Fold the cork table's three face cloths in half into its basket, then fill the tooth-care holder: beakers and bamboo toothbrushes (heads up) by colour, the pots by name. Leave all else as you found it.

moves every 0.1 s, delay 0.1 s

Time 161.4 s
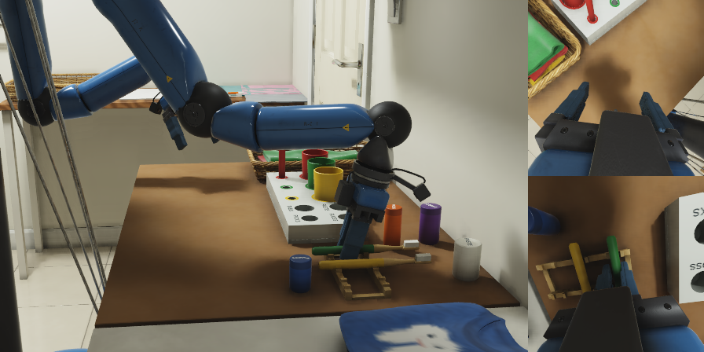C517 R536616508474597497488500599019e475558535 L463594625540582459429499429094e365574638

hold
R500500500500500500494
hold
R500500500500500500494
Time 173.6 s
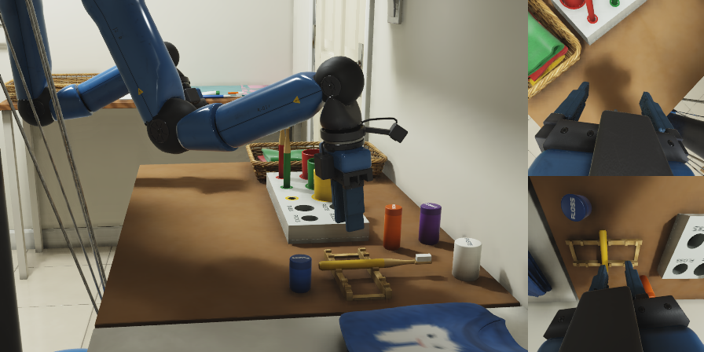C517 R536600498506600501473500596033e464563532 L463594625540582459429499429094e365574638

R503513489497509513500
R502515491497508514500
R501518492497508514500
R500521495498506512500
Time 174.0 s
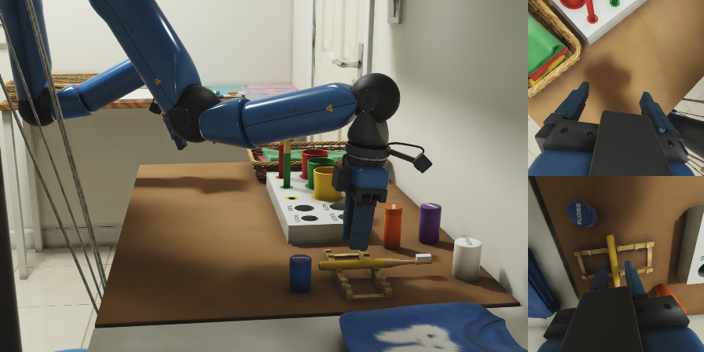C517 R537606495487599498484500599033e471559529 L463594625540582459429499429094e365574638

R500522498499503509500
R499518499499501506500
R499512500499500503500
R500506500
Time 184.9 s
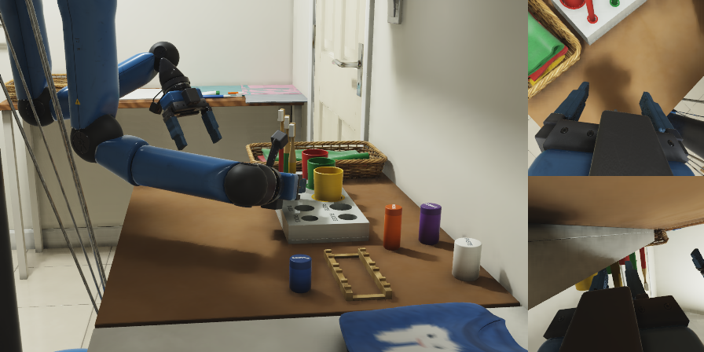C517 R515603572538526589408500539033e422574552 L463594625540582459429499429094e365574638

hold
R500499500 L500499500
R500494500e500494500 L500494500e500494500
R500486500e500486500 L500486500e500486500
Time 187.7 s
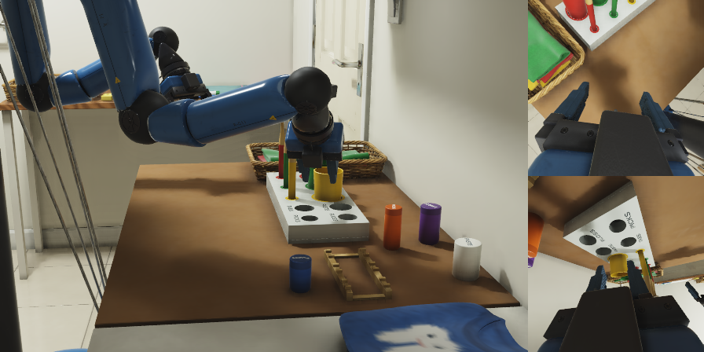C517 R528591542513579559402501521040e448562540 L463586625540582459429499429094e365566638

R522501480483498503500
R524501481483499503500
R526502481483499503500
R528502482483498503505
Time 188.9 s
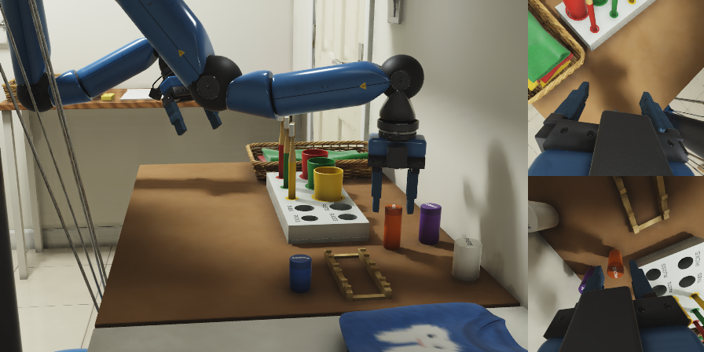C517 R558602524500600501401500514048e479547540 L463586625540582459429499429094e365566638

R499517500
R499511500
R500506500
hold
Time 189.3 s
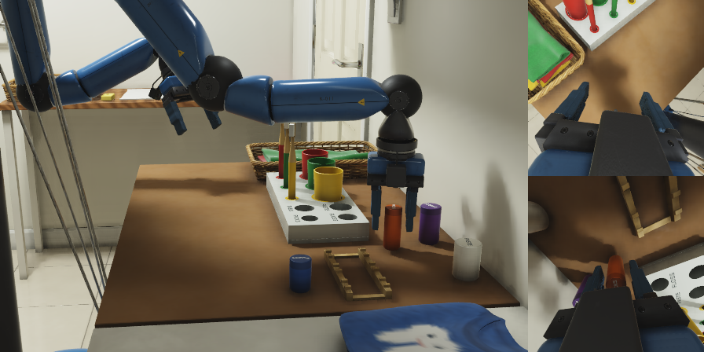C517 R558609524500600501401500514048e479547540 L463586625540582459429499429094e365566638

R500499500499500500500
hold
hold
R500500500500500500495
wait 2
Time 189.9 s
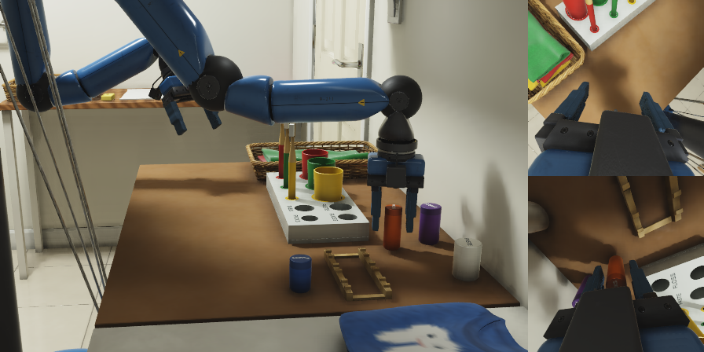C517 R558609524500600500401500514048e479547540 L463586625540582459429499429094e365566638

hold
hold
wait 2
R499500500500500500495
hold
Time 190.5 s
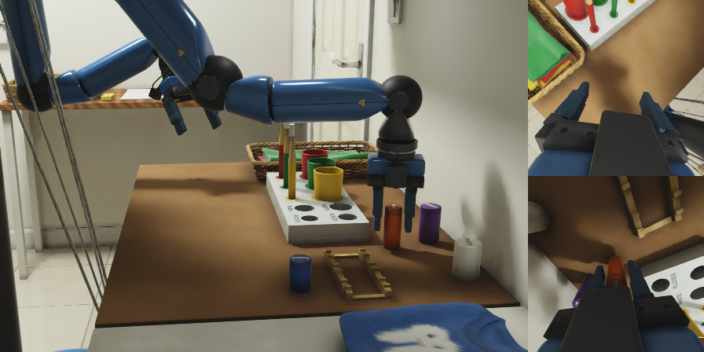C517 R558609524500600500401500514038e479547540 L463586625540582459429499429094e365566638

R500500500500500500495
hold
R500499500500500500495
hold
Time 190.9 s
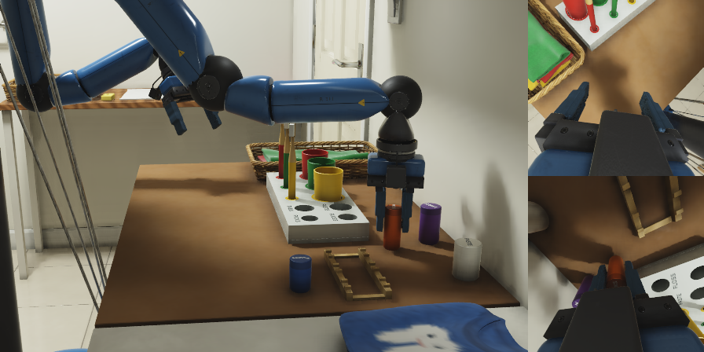C517 R558609524500600500401500514030e479547540 L463586625540582459429499429094e365566638

R500500500500500500495
hold
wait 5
R500496500
R500491500501499500500
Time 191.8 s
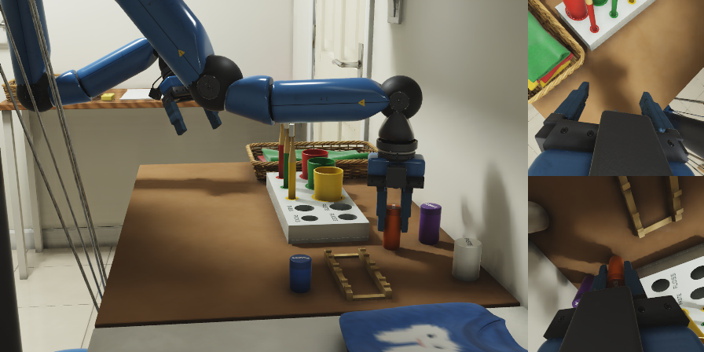C517 R558609524500600500401500514029e479547540 L463586625540582459429499429094e365566638

R499486500501498500500
R499482500500496500500
R498481501500493500500
R497481502500490500500
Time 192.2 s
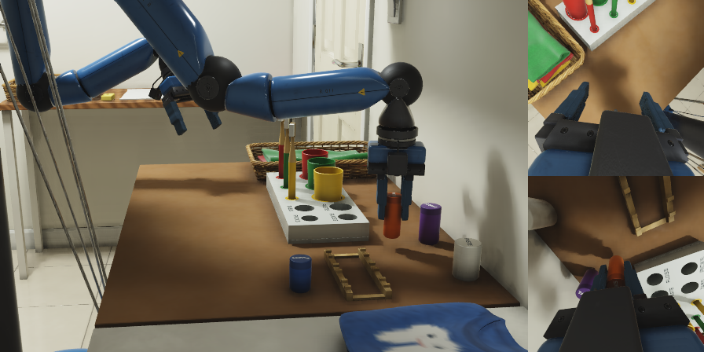C517 R558603524501600500400500510029e479547540 L463586625540582459429499429094e365566638

R492485503500487500500
R488490504500485501500
R485494504500485501500
R485495504500485500500
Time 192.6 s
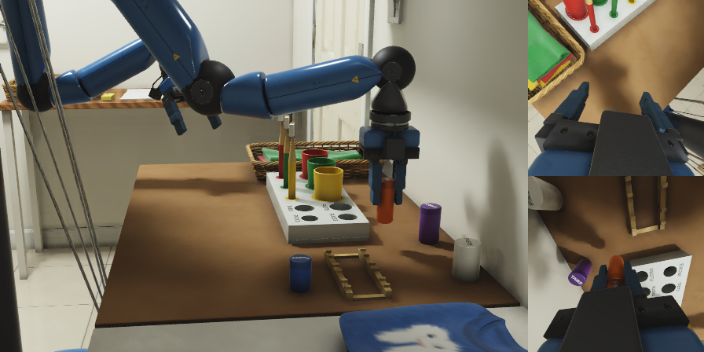C517 R554597526500600500401500489029e476549541 L463586625540582459429499429094e365566638

R485498505500485500500
R485500506500484500500
R485500507500484500500
R485500507500485501500
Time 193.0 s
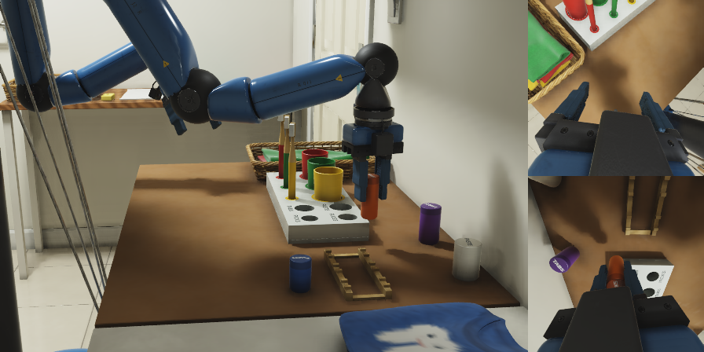C517 R546596529501600500407501463029e469554543 L463586625540582459429499429094e365566638

R486500507500485500500
R485500508500485500500
R483500508500485500500
R483500508500485500500
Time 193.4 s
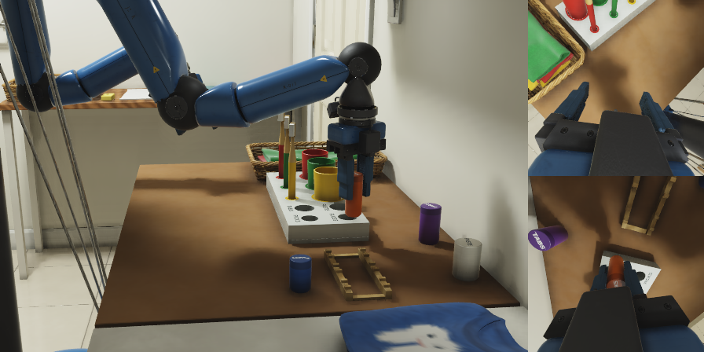C517 R540596532501600500417501445029e464556544 L463586625540582459429499429094e365566638

R482500508500485501500
R480500508500485501500
R479501508500485500500
R478503508500485500500
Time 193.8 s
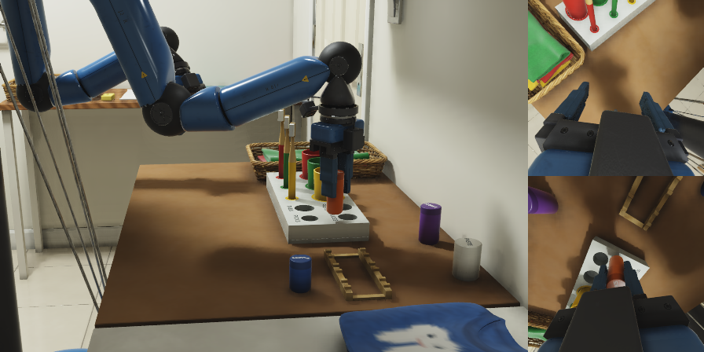C517 R532596535500600500432500427029e457560546 L463586625540582459429499429094e365566638

R479504507500487500500
R481504505500490500500
R486503504500493500500
R491502503500496501500
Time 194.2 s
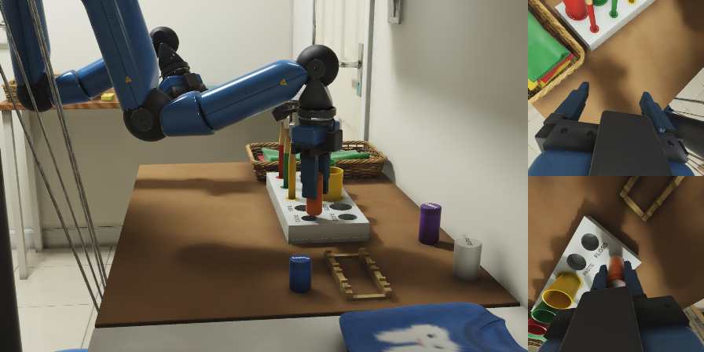C517 R523598538501600500446500416029e448563548 L463586625540582459429499429094e365566638

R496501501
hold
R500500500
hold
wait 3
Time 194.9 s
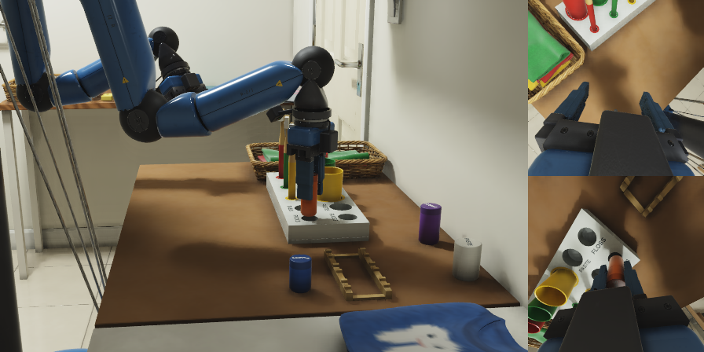C517 R522599538500600500448500415029e446563548 L463586625540582459429499429094e365566638

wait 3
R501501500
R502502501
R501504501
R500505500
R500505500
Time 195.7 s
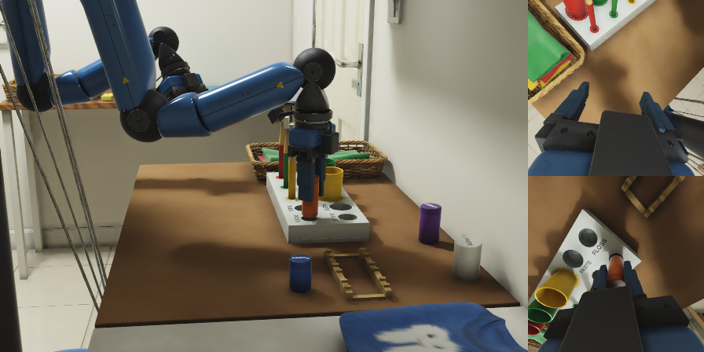C517 R522600539500600500448500415029e446563548 L463586625540582459429499429094e365566638

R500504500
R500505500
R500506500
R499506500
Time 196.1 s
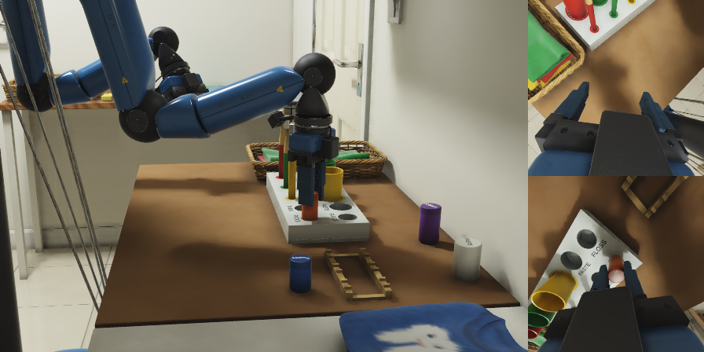C517 R522602539500600500448500415029e446563548 L463586625540582459429499429094e365566638

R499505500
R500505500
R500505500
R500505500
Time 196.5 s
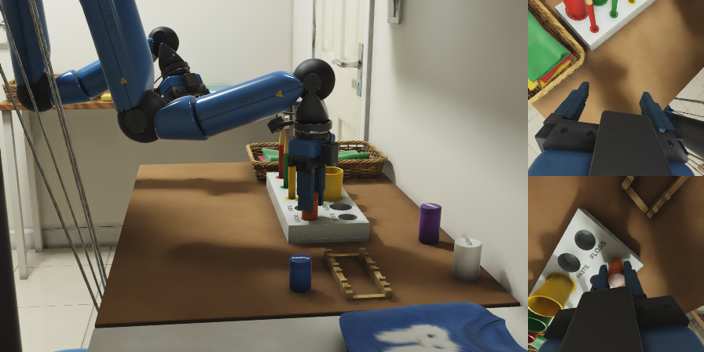C517 R522604539500600500448500415029e445563548 L463586625540582459429499429094e365566638

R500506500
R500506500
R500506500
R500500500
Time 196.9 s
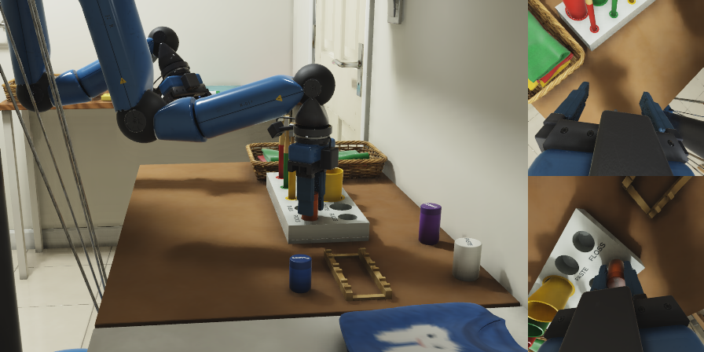C517 R522606539500600500448500415029e445563548 L463586625540582459429499429094e365566638

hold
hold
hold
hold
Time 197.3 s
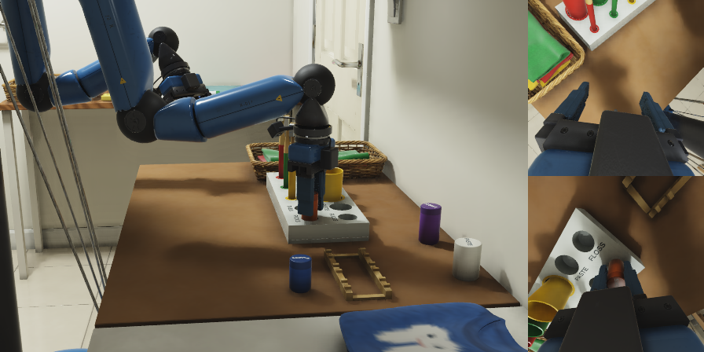C517 R522606539499600500448500415029e445563548 L463586625540582459429499429094e365566638

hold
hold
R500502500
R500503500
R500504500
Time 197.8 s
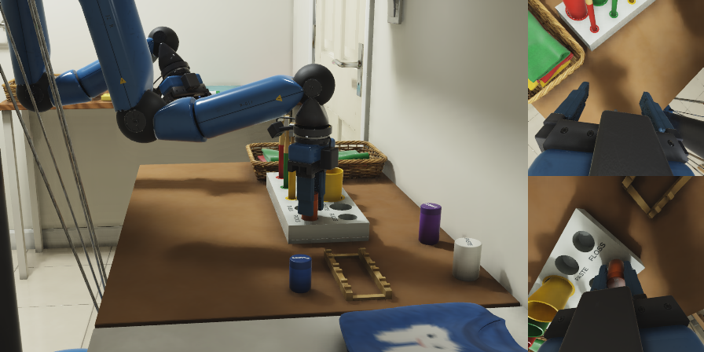C517 R522606539500600500448500415029e445563548 L463586625540582459429499429094e365566638

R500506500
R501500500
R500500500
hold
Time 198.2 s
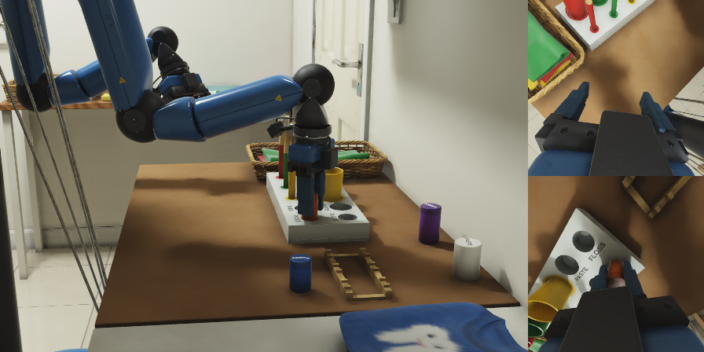C517 R522606539500600500448500415029e445563548 L462586625540582459429499429094e365566638

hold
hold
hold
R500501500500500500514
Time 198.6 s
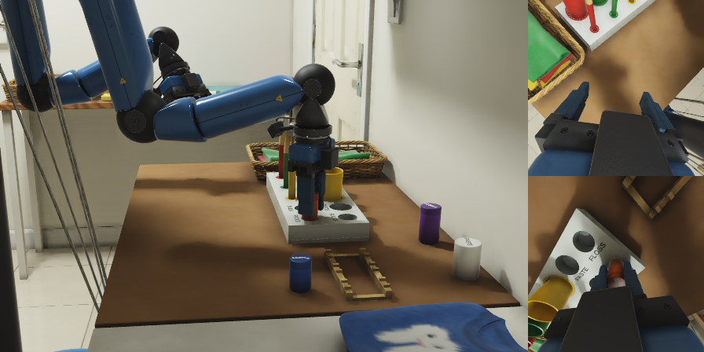C517 R522606539500600500448500415029e445563548 L463586625540582459429499429094e365566638

hold
hold
hold
hold
hold
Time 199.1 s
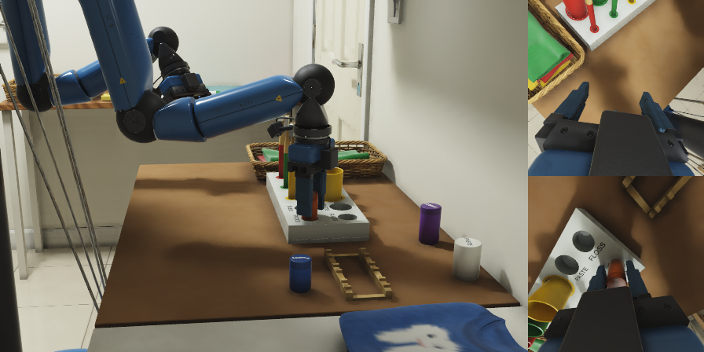C517 R522606539500600500448500415043e445563548 L463586625540582459429499429094e365566638

R500499500
hold
hold
hold
R500495500500499499500
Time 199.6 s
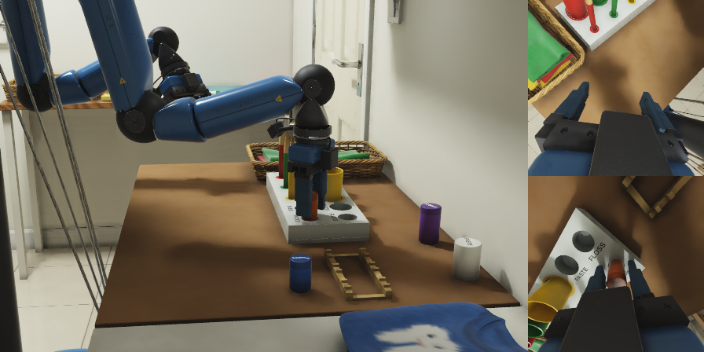C517 R522606539500600500448500415043e445563548 L463586625540582459429499429094e365566638

R500489500500499499505
R500483500499500499500
R500478498499500498509
R500478491499498497500
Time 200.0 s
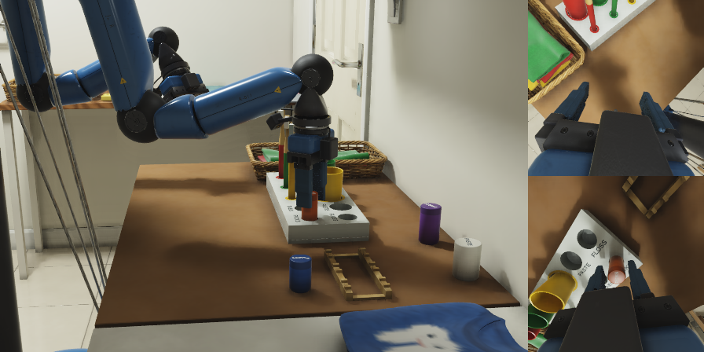C517 R522601539502600499448500414047e445563548 L463586625540582459429499429094e365566638

R499482483498497497500
R498489474498497498500
R497496467499497499500
R496499464500497499500
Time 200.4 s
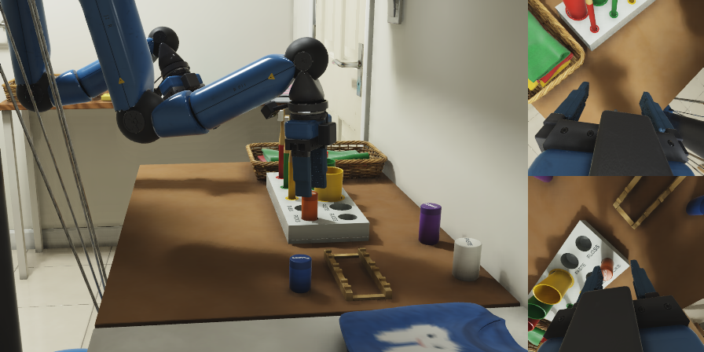C517 R522594528506600497453501412052e445563546 L463586625540582459429499429094e365566638

R496500464500497499500
R496501464500497500500
R495501464500498501500
R495501465500498501500
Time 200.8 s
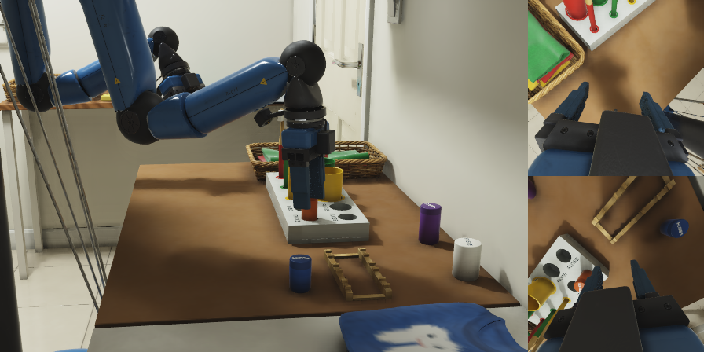C517 R520594514506600498456501410052e446563543 L463586625540582459429499429094e365566638

R495503465500498502500
R495503464499498501500
R495504465499498501500
R495506465500497501500
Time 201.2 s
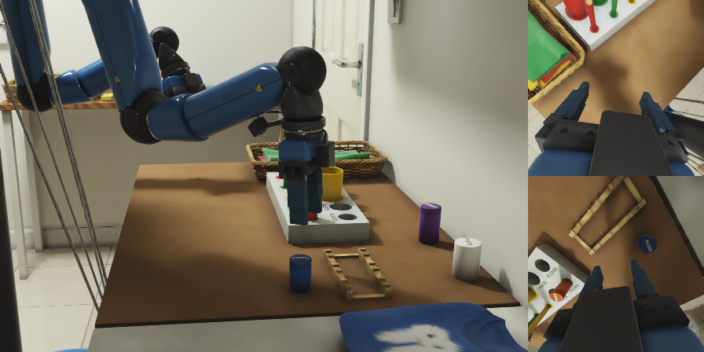C517 R518596498505600499459501409052e449561538 L463586625540582459429499429094e365566638

R495508466500497502500
R496513471500497502500
R497519477500497502500
R498523486
